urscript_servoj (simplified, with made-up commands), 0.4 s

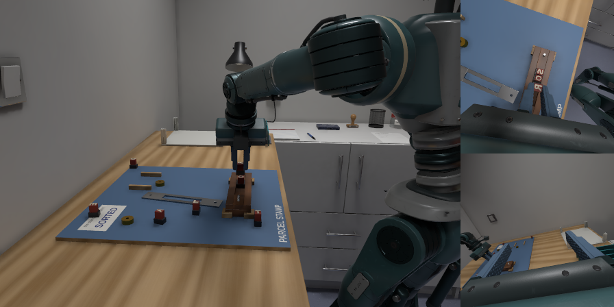R joints 26 18 -20 139 -126 62 1, 400 -3 318, 49 87 -7, 87 -49 -4, 110. L joints 85 130 -101 139 -89 58 -26, 224 409 98, 32 -20 -93, -52 -86 1, 15. Torso joints 456. Base. Camera -451 830 363, 83 -48 -29, -50 -87 1
right: servoj([0.4495, 0.3115, -0.3491, 2.4237, -2.2031, 1.0907, 0.0189])
right: rq_move(0)
left: servoj([1.4901, 2.2722, -1.7558, 2.4228, -1.5475, 1.0199, -0.4467])
left: rq_move(221)
set_torso([0.456])
set_base([0.000, 0.000, 0.0000])

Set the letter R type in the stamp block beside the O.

left: servoj([1.4802, 2.2629, -1.8466, 2.3944, -1.5761, 0.9388, -0.5349])
left: rq_move(230)
